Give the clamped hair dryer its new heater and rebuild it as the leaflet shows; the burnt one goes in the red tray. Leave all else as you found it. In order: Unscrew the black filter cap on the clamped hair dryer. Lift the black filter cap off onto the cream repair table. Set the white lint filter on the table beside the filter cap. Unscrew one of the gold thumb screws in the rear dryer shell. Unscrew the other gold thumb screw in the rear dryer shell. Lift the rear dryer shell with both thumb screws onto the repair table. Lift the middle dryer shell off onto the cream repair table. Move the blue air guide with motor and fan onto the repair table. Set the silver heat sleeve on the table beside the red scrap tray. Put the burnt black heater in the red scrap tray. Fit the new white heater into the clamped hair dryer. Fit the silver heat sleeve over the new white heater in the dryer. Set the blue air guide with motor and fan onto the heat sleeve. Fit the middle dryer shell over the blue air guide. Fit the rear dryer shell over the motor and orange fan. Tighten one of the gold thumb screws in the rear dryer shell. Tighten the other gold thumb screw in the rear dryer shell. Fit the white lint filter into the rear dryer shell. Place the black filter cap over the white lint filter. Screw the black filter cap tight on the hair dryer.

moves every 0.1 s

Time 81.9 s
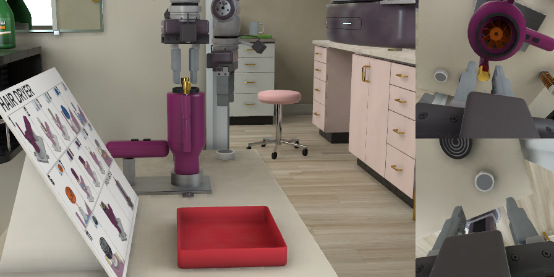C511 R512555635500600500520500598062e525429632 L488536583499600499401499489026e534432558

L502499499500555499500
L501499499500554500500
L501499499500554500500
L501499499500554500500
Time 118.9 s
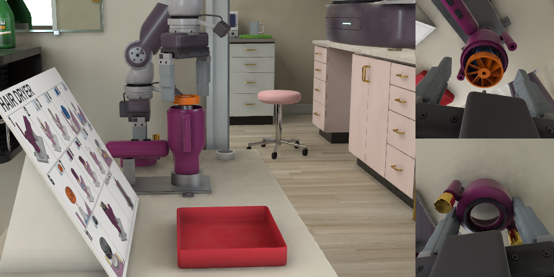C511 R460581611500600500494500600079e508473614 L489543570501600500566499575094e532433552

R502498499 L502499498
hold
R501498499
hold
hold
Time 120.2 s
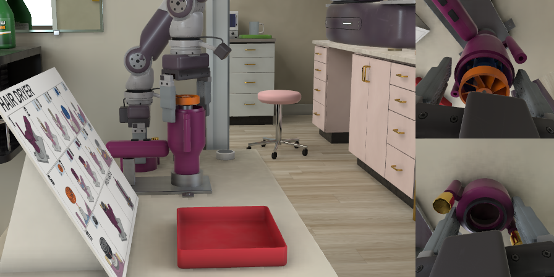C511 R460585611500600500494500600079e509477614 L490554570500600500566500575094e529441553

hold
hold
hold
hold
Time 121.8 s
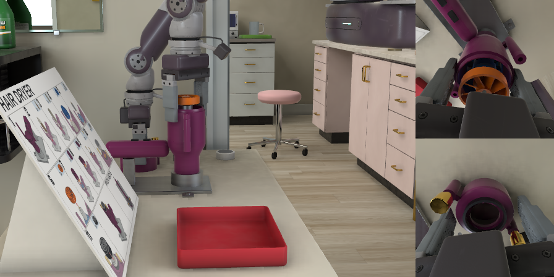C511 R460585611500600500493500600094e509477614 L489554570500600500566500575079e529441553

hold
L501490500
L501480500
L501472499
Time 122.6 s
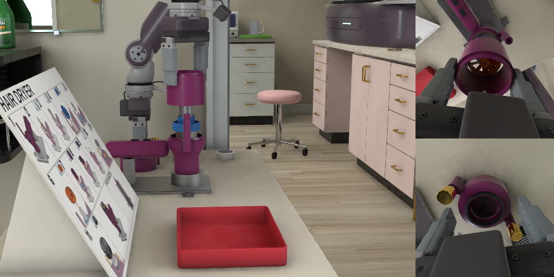C511 R460581611499600500493500600094e508472614 L489535570500600500566500575079e535428551

R501461499500499500500 L503470498
R503454498500494500500 L507477492
R505451495500489500500 L514486485500499500500
R509451489500486499500 L524496474
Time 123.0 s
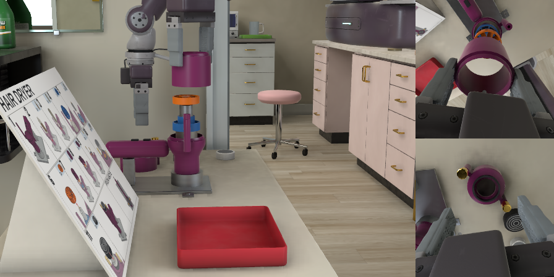C511 R461559610499600500482500598094e510454614 L494525566499600501565500576079e540420548

R513453482500485499500 L531504465500499500500
R517456475500485499500 L534513462500498499500
R522462470501485499500 L533520463499498499500
R525469465500485499500 L531527465
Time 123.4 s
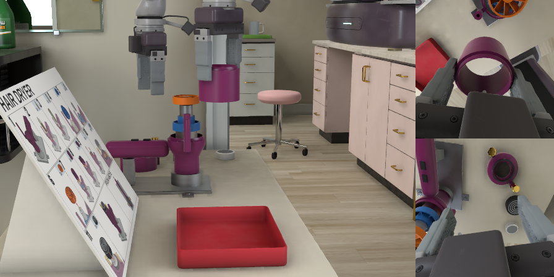C511 R468543600499600500463499593094e517436608 L506531551500600501564499577079e544416540

R527477462500485499500 L528533469499499500500
R529484460500485499500 L524538473500498500500
R530488459500485500500 L521542477
R529494459500485500500 L518546481499499501500
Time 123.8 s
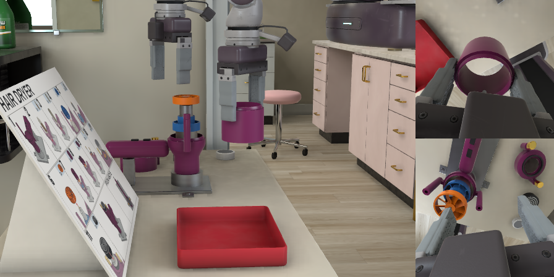C511 R482535581498600501441499581094e526426598 L518550538501600501562499579079e539424535

R526499463500485499500 L514548486499498501500
R520503473499485499500 L509548491
R513506484499486499500e501502494 L505545495500499500500e489543497
R506504493500492499500e498501494 L502533498500498501500e497534498
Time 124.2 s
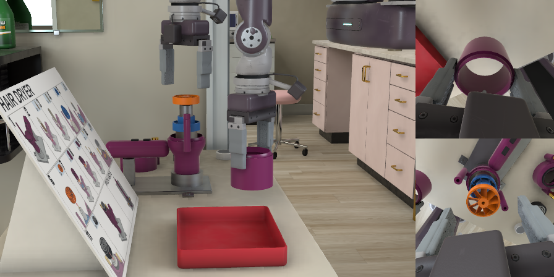C511 R488536571499600500427499568094e529426591 L521569534501600500560500580079e531442533

R503501498500497500500e498500497 L502522500e500523499
Re498500500 L502510501e500511500
Le500503500
hold
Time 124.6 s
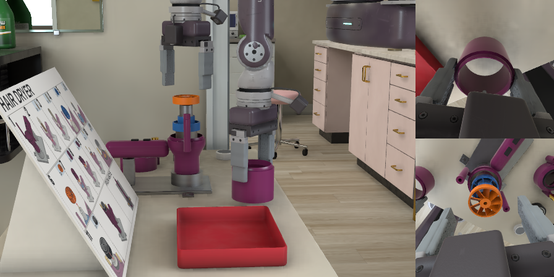C511 R489537571499600500425499566094e529425591 L522575534500600500559500581079e531448533

L500499500
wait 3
R501499501
hold
hold
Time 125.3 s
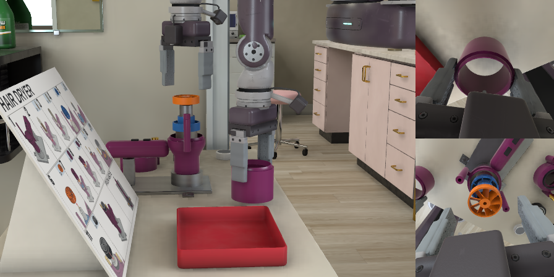C511 R489537571499600500425499566094e529425591 L522575534500600500559500581079e531448533

hold
R500507501500500500478 L501505501
R500516501e496506499 L501512501e501513500
R501524500e496507498 L500513500e502514499
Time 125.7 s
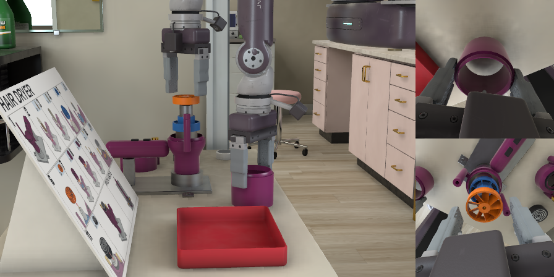C511 R489542571499600500425499566072e527428590 L522579534500600500559500581079e531451533

R501528500e496509497 L501509500e500510499
R501531500e495511497 L501504500e500505500
R500530500
R499524500
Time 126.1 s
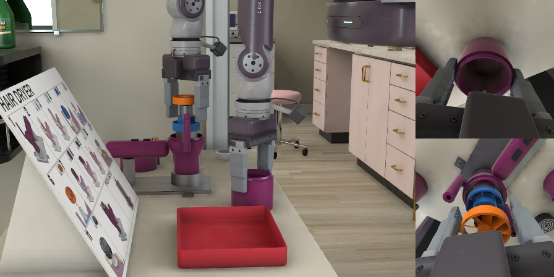C511 R489555571500600500425500566072e523437587 L522580534500600500559500581079e532453533

R500517500
R501508500
hold
hold
R501499501500500500479 L501501500500500500515
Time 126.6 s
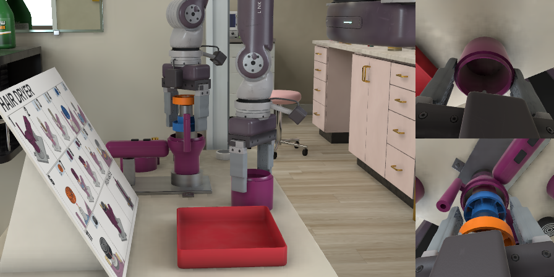C511 R489559571500600500425500566072e521441587 L522580534500600500559500581079e532453533

Re500499500 Le504502499
L501500501
hold
R501498500
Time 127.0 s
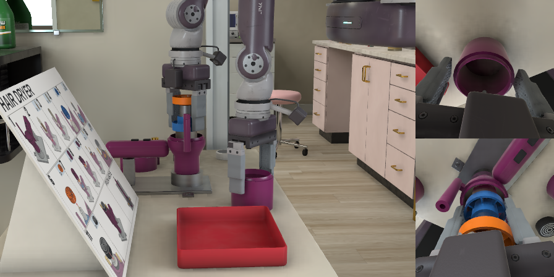C511 R489559571500600500425500566057e521441587 L522580534500600500559500581094e533454533

R501498500500500500491 L501499500
hold
hold
R501490500
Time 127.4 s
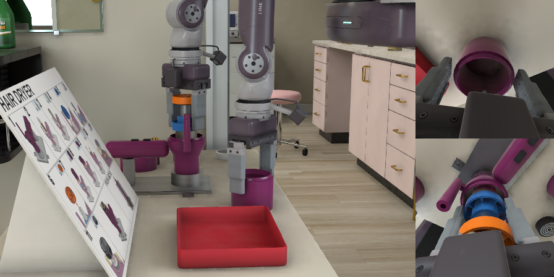C511 R489558571500600500425500566057e521441587 L522580534500600500559500581094e533454533

R501481500
R501474501
R501470502
R503473504500501500500
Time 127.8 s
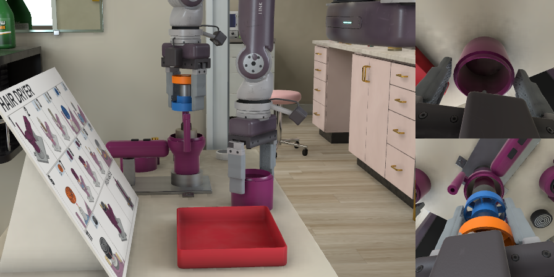C511 R489547571499600500425500566057e524433588 L522580534500600500559500581094e533454533

R507481510 L500498500
R513490521500501500500 L500490500
R519498533 L501481501
R523506540500502500500 L501471502
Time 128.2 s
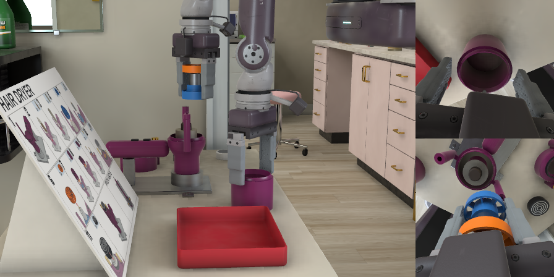C511 R494543580499600500426500567057e527426594 L522576534500600500559500581094e534450533

R526513542 L498464505500501500500e514470501
R525519541501502500500 L490463512
R523524539 L483464520500502500500
R521530536500501500500 L477467527
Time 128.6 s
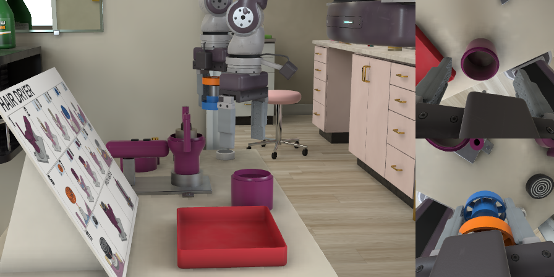C511 R505553600500600500428500569057e524427603 L516558541499600500561500579094e539436535

R519535533500501500500 L472470532500502499500
R517540527501502500500 L470473535500502499500
R514544522 L470476536500502500500
R510544515500501501500 L470480536501502500500
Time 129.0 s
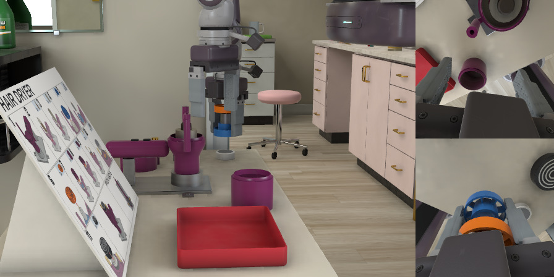C511 R512572611500600500429500571057e517442610 L502547556500600500563500577094e539431543

R507541509500502501500 L469484535501502500500
R504532504 L472489532500502500500
R502521501500501500500 L477495526
R501509499 L486505517501501501500
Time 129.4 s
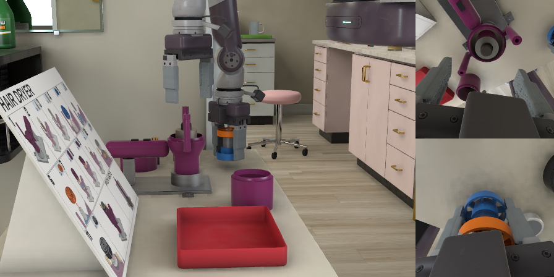C511 R513585613500600500431500572057e514457612 L490544569500600499565500576094e535435550

R501501499 L494513508501502501500
L499516502
L501515499
L501509499
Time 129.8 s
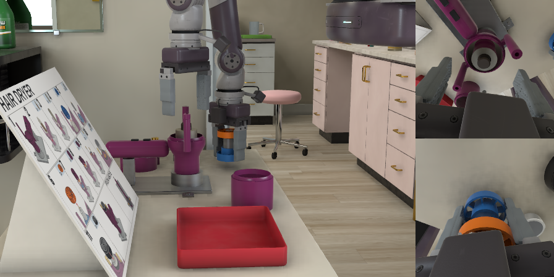C511 R513585613500600500431500572057e514457612 L490550570500600500566500575094e533441552

hold
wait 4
R501499499
hold
hold
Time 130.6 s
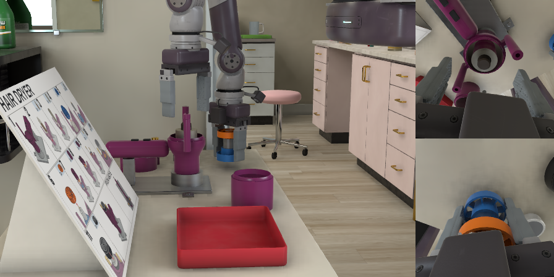C511 R513585612500600500431500572057e514457612 L489551570500600500566500575094e533442552

R500505499 L501505499500500500466
R500512499 L501512499
R501512500 L500518500
R501509500 L500521500
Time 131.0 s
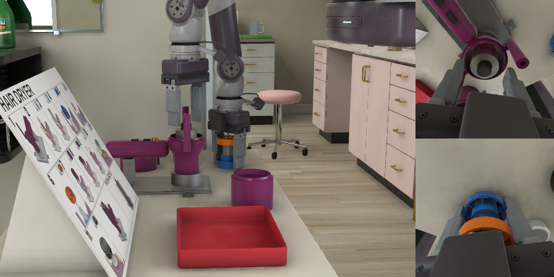C511 R513589612500600500431500572057e513462612 L489557570500600500566500575060e531446552

L501517500
R501502500 L501511499
L501505499
hold
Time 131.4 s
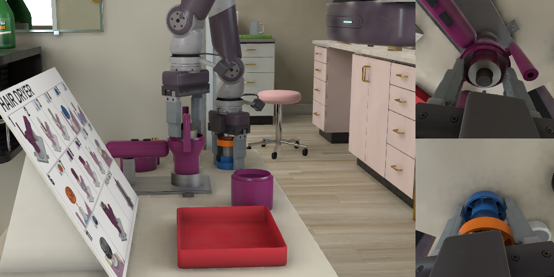C511 R513590612500600500431500572057e513462612 L489562570500600500566500575060e530450553

hold
R501501499500500501515 L501499500500500500479
R501500499
hold
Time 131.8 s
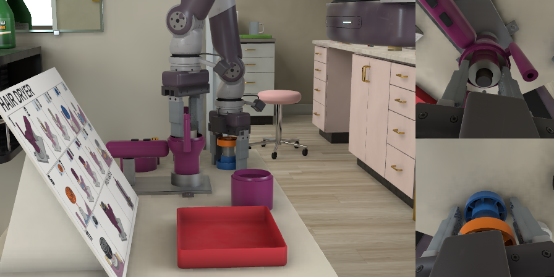C511 R513590612500600500431500572072e513463612 L489562570500600500566500575045e530450553

hold
hold
L501499500500500500490
hold
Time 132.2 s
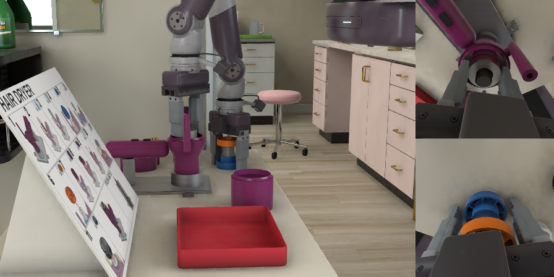C511 R513590612499600500431500572072e513463612 L489562570500600500566500575045e530450553

hold
R501491500 L501490499
R501482500 L501481499
R501475500 L501473500
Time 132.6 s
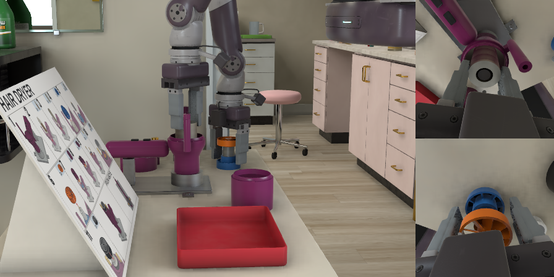C511 R513586612499600500431500572072e514459612 L489558570500600500566500575045e531447553

R501471500 L501469500
R501469500 L501467499
R501469499 L501467499
R501469499 L501467500
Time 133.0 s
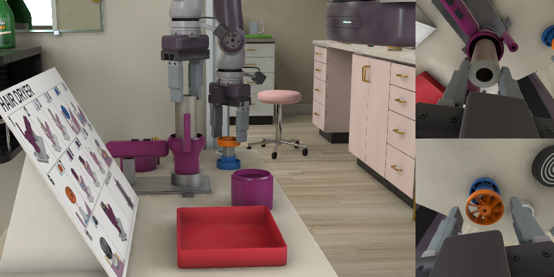C511 R513571612499600500431500572072e516446612 L489542570500600500566500575045e534437551

R501469500 L501467500
R501469500 L502467499500499500500
R501470499 L501467498500498500500
R501475499 L500468492500494500500
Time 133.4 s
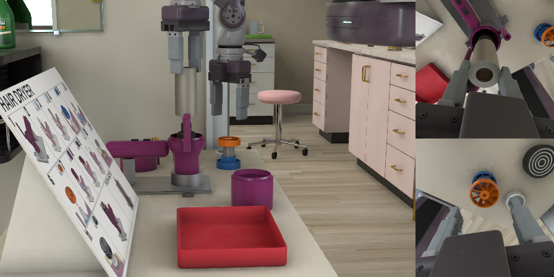C511 R513560612499600500431499572072e521433613 L489530570500600500565500576045e539427549

R501482500 L498471484500489500500
R501491500 L496481471500488499500
R501497499 L494490459500487499500
Re509502501 L494502453500487500500
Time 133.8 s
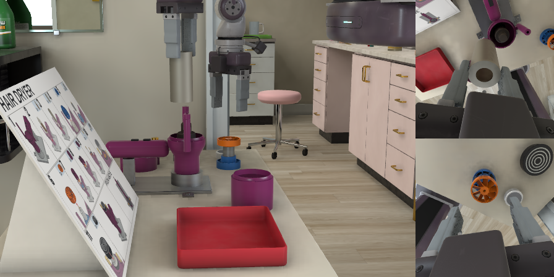C511 R513555612499600500431500572072e523428613 L487521555500600501548499588045e540421542

Re509502501 L494513451499488500500
Re510502501 L494521454499488500500
Re510502501 L495527457499488501500
Re510502501 L495533461499488501500
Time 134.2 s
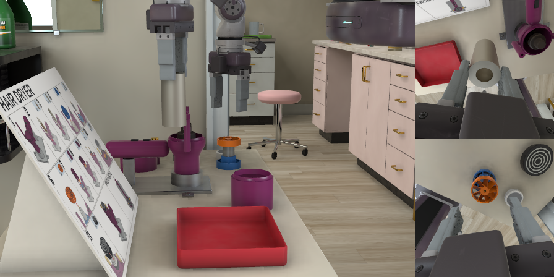C511 R513555612499600500431500572072e523428613 L485529538501600501533499594045e536425532

Re509501501 L496538465499487501500
R501499500 L497543471499487501500
Re509502501 L497546476500487501500
Re509503501 L498546484500488501500
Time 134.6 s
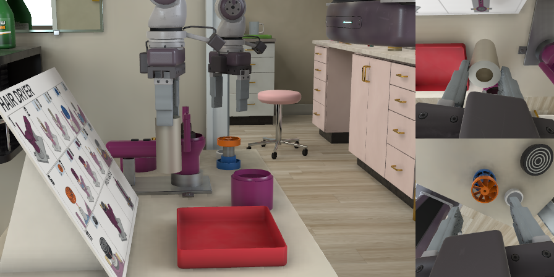C511 R513555612499600500431500572072e523428613 L483550524501600501512499599045e529438525

Re510502501 L499542490500488501500
Re510502501 L500533495499487501500
Re510502501 L501522499499488501500
Re509502501 L501511500500493501500
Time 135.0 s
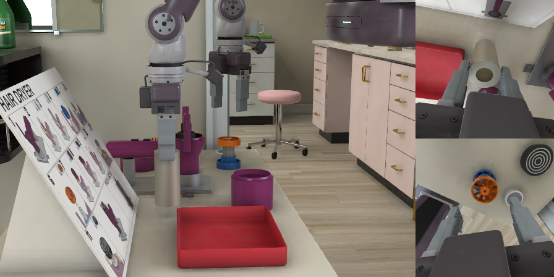C511 R513555612499600500431500572072e523428613 L483563522500600500494500600045e525449523

Re509502501
Re509502501
Re509502501
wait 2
L501505501
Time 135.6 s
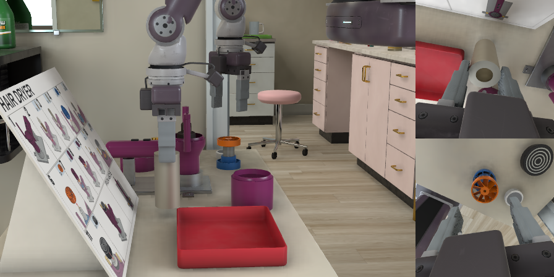C511 R513555612499600500431500572072e523428613 L482564521500600500493500600045e525450523

L501511501
L501512500
L501509500
L501504500
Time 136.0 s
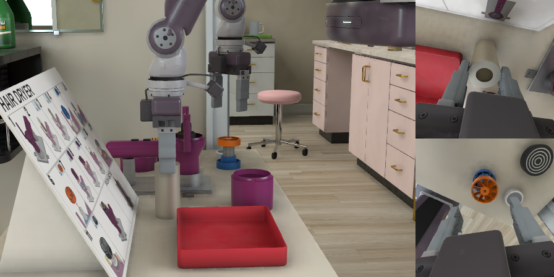C511 R513555612499600500431500572072e523428613 L482568522500600500493500600045e524454523

hold
hold
hold
L501499500500500499515
hold
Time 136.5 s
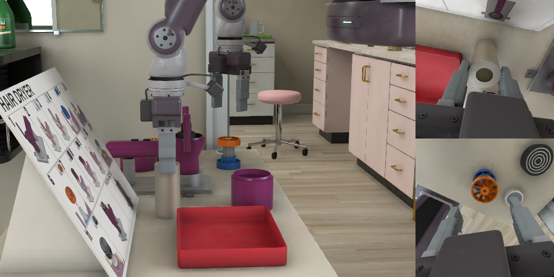C511 R513555612499600500431500572072e523428613 L483568522500600500494500600050e523454523

hold
L501498500
hold
hold
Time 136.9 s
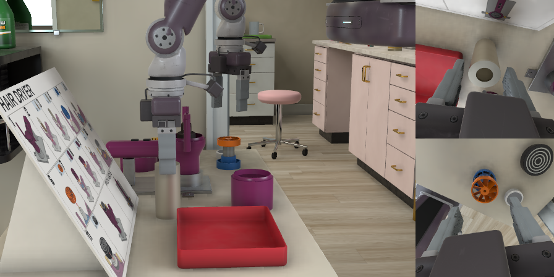C511 R513555612499600500431500572072e523428613 L483568522500600500494500600060e523454523

hold
hold
L501491500
L501480500500501501500
L502468503500506500500
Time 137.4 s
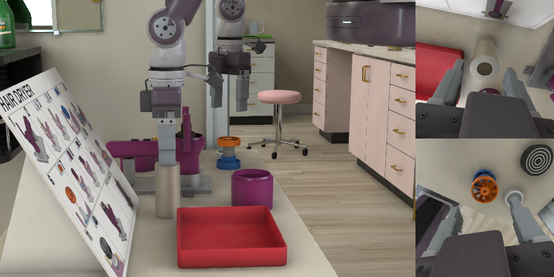C511 R513555612499600500431500572072e523428613 L483563522500600500495500600060e524451523

L502460507500511500500
L503457516500514500500
L505461526500515499500
L507469536500516499500
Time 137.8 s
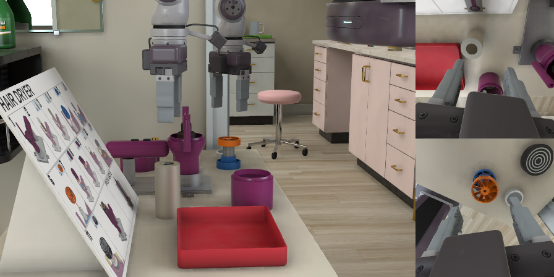C511 R513555612499600500431500572072e523428613 L484545530499600500517500599060e530437528

L508477544500517499500
L508486548500517499500
L509493549500516499500
L509499550501516500500
